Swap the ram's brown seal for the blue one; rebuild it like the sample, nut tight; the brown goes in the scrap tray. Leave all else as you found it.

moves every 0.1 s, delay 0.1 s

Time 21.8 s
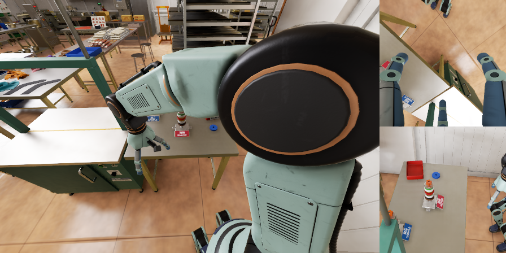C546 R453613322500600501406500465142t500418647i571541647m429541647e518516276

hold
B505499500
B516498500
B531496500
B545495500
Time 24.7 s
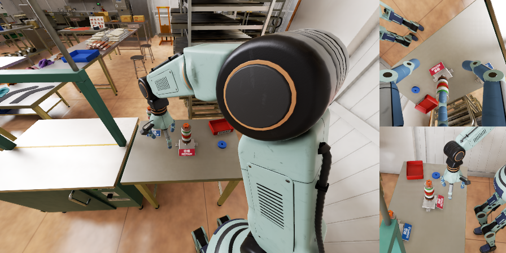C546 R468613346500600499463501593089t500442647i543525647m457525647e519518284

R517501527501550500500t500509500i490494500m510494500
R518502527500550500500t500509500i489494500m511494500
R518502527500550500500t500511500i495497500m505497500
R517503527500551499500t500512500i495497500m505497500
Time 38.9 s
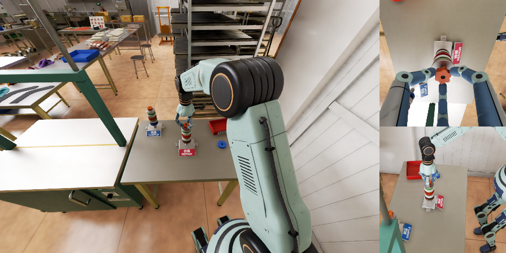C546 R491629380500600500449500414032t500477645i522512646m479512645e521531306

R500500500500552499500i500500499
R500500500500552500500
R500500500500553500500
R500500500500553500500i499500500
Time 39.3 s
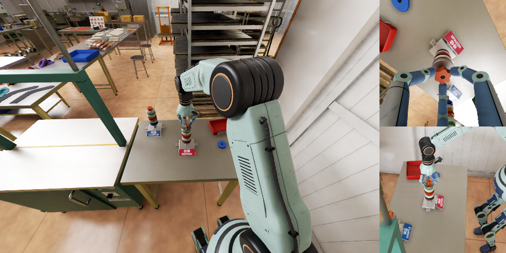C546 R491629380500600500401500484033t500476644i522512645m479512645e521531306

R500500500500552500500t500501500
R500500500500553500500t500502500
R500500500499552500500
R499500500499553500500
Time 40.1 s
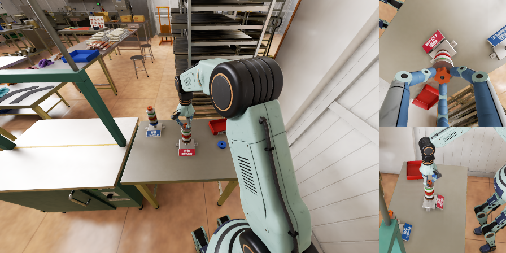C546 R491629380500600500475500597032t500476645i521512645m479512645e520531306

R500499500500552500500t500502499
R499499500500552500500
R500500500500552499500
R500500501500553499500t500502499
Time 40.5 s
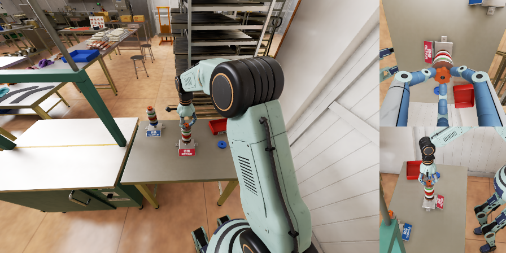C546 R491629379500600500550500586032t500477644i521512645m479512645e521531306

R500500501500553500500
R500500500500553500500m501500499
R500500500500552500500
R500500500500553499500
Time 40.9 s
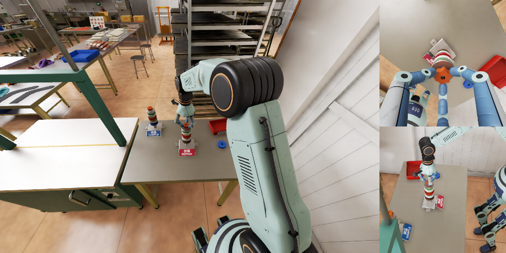C546 R491629379500600500597500525032t500477644i521512645m479513645e521531306

R500499500500549499500
R500499500500531500500
hold
Rm500499500
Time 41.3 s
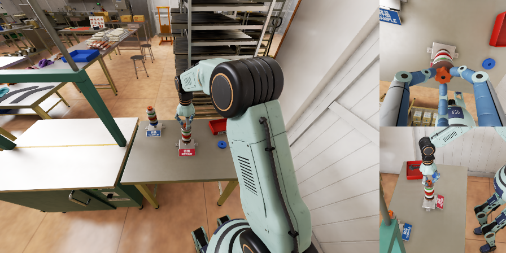C546 R491629379500600500595500469032t500477644i521512645m479513645e521531306

hold
R500500500500501500500t500495502i498499501m497500501
R500501500500505500500m497501501
R500501500500508500500
R500501500500506500500t500510497i487493494m514492495
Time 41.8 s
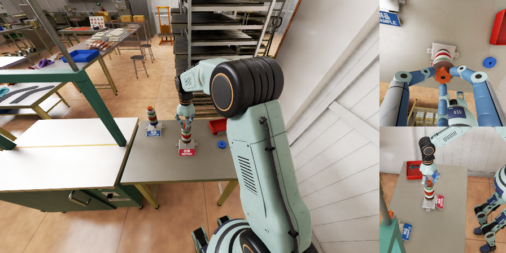C546 R491629380500600500593500464036t500473646i521512646m477514646e521531306

R500501500500498500500t500524489i472485482m529483483
R500501500500478500500t500531482i463480470m537478471
R499500500500458500500t500526485i467481474m534481475
R499499499500449500500t500519490i475484482m529486482
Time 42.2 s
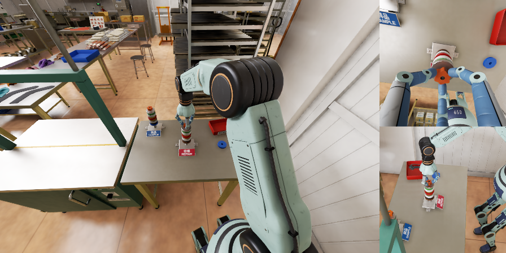C546 R491629380500600500597500474026t500479644i517511644m480510645e521532306

R500499499500447500500t500522488i473481479m533485478
R500499499500447501500t500525486i469479475m536484474
R500499499500446501500t500526485i468479473m537483472
R500499500500446501500
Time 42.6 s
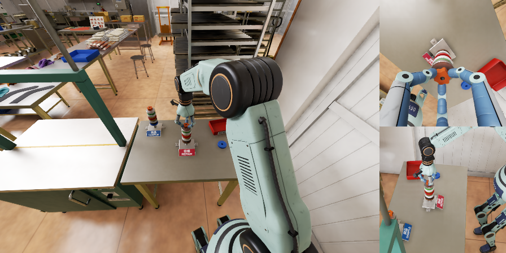C546 R491629380500600500581500558026t500479644i517511644m480510644e521532306

R500498500500447500500
R500498500500446500500i468478473
R500498500500446501500
R501498500500447501500m538484472
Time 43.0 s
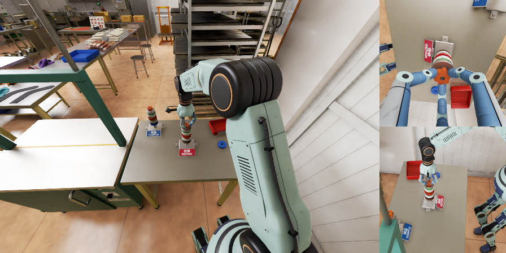C546 R491629379501600500515500599026t500479644i517510644m480510644e521532306

R501498500500447501500
R500498501500447500500
R500498501500446500500
R500498501500446501500
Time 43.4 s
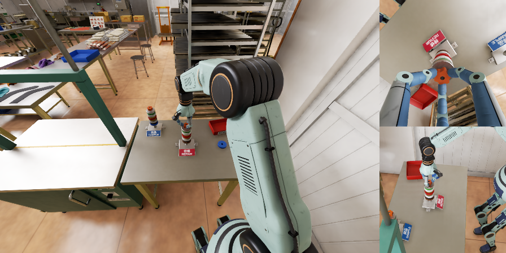C546 R491629379501600500440500580026t500479644i517510644m481510644e521532306

R500498501500447501500
R500498501500447501500m537485473
R500498501500447500500
R500498501500447500500
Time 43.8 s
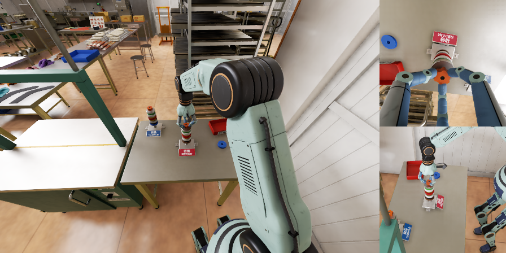C546 R491629379500600500401500512026t500479644i518510645m481510644e521531306

R499498501500447501500
R499498501500447501500
R499497501500446500500
R499497500501447500500
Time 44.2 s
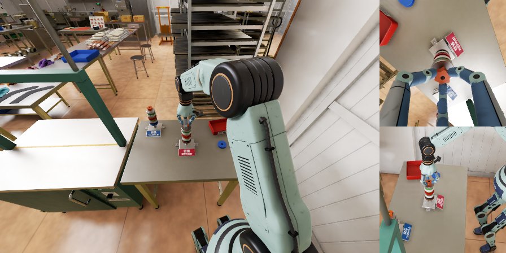C546 R491629379500600500416500446026t500479644i518509645m482511644e521531306

R499497500500446501500
R499497500500447501500
R499497500500450501500
R499497500501468500500
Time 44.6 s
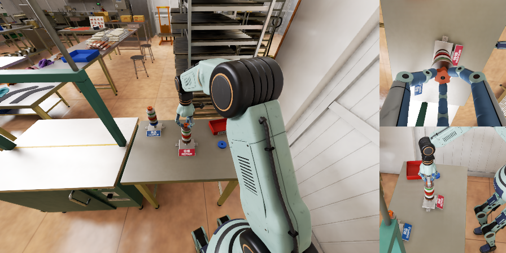C546 R491629379500600500480500402026t500479644i519509645m482511644e521531306

hold
hold
hold
Rt500514493i480488488m520491489
R499496500t500499500i499500500m501500500
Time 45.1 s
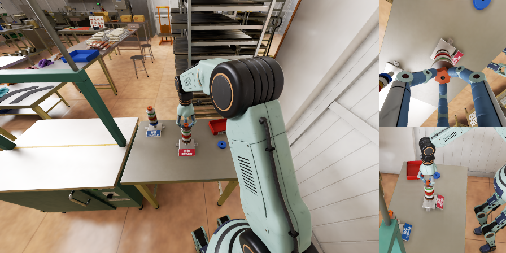C546 R491629379501600500508500400026t500479644i519509645m482511644e521531306

Rt500498500i501501500m498501500
R500497500500501500500i501500500
R500499500500507500500
R500500500500516500500
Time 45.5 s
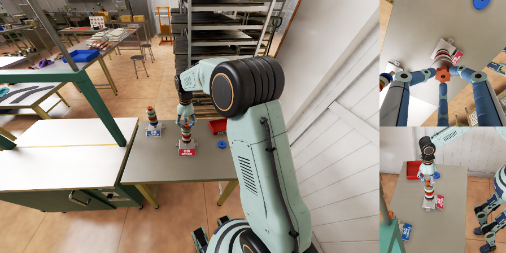C546 R491628380500600500504500400032t500477644i522510646m480513645e521531306

R500500500500531500500i498500499
R500500500499545500500
R500501500499551500500
R500501500500552500500i497500499
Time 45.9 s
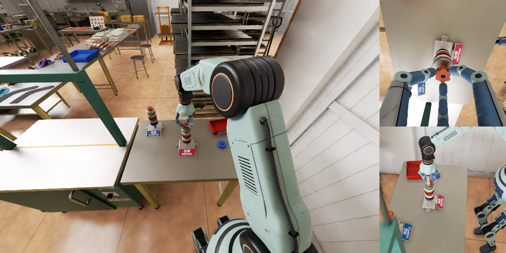C546 R491628380500600500456500410032t500477644i522510646m480513645e521531306

R500500500500553499500
R500500500500552499500i497500499
R499501500500553500500i497500499
R500500500500553500500i496500499
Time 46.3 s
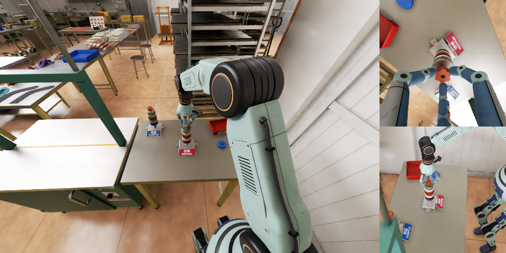C546 R491628380500600500403500477032t500476644i522510645m480513645e521531306

R500500500500553500500i496500499
R499500500500553500500
R499500500500553500500
R500500501500553500500
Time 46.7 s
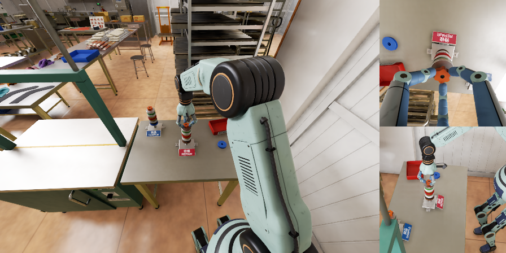C546 R491628379500600500415500553031t500476644i520510645m480512645e521531306

R500501501500552500500
R500501500500553500500
R500500500500552500500
R500500500499553500500
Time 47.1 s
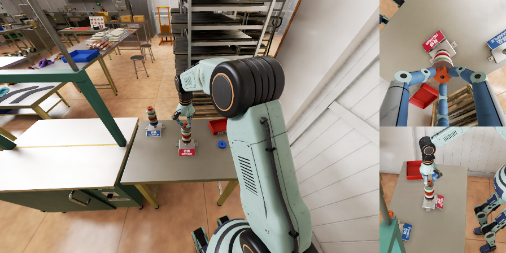C546 R491628380500600500478500597031t500476644i520511645m480513645e521531305

R500501500499552500500
R500501500500553499500i499499499m501500500
R500500500500553499500
R500500500500552500500
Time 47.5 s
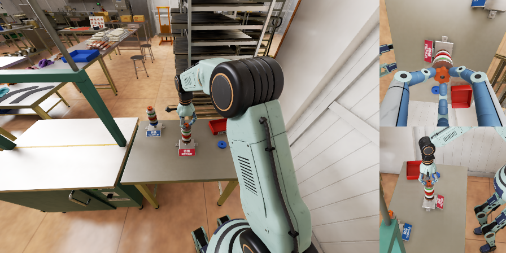C546 R491628380500600500544500590031t500476644i520511645m480513645e521531306

R500501500500553500500m501499500
R500500500500552499500
R500500500500552499500m501498500
R500501500500553500500
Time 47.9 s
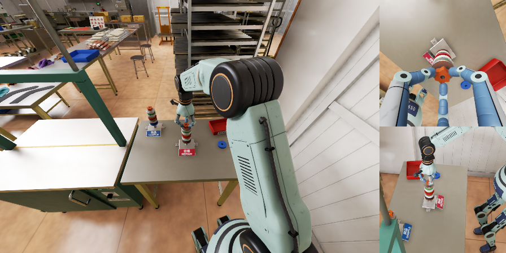C546 R491628380500600500595500532031t500476644i520510645m480513645e521531306

R500501500500553500500t500501499
R500500500500549500500i499499500m501498499
R499500500500530499500t500502499
R499500500500511499500
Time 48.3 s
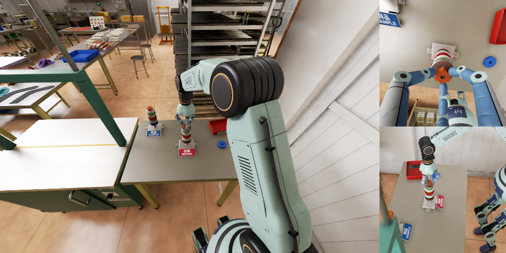C546 R491628380500600500591500459031t500476644i521510645m480513645e521531306

R500501500500502500500
hold
R500500500500497500500t500500501i495498498m503496499
R499501500500480500500t500512496i479490490m518488491
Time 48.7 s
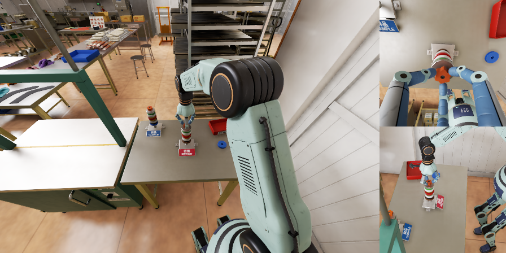C546 R491628380500600500591500458030t500477644i520510645m480513645e521531306

R499502500500465500500t500524488i467482477m531481478
R499502500500473500500t500526485i465479472m535481473
R499502500500486500500i467479473
R499502500500476501500t500522488i470480477m533484477
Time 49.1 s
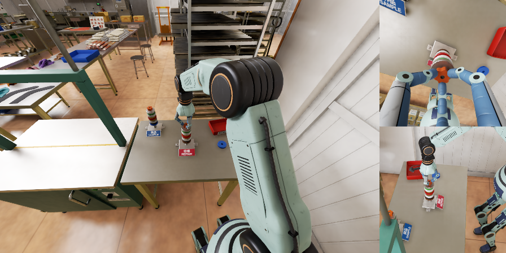C546 R491628380500600500600500491023t500481643i516510644m482509644e520531306

R499502500500457501500t500514493i473484481m527486482
R498504500500447500500i476485482
R498504499500445500500t500514492i475485481m527487482
R499504499499445501500t500515491i474484480m528487481
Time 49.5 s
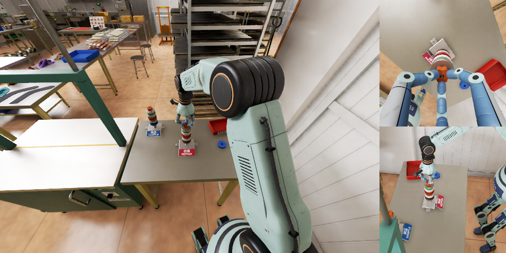C546 R491628380500600501586499551018t500484642i514509643m483507643e521531306

R499504499499445501500
R499504499500445500500t500517490i473483478m529486479
R499504499500444500500
R500504499499444500500t500518489i471482476m531485477
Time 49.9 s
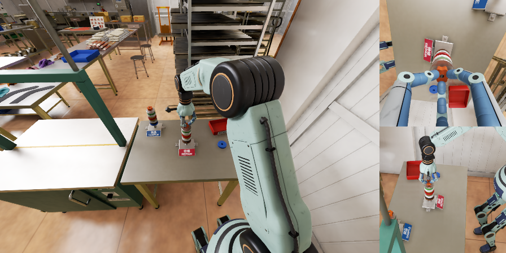C546 R491628380500600501521499598018t500484642i514509643m483507643e521531306

R500504499499445500500
R500503499500445500500t500519488i470482474m532485475
R501503499500444501500
R501503500499444500500
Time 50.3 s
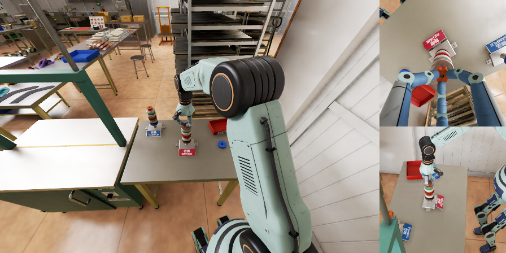C546 R491628380500600501443499582018t500484642i514509643m483507643e521531306

R501503500499445500500
R501503500500445500500
R501503501500445500500
R501503501500445500500
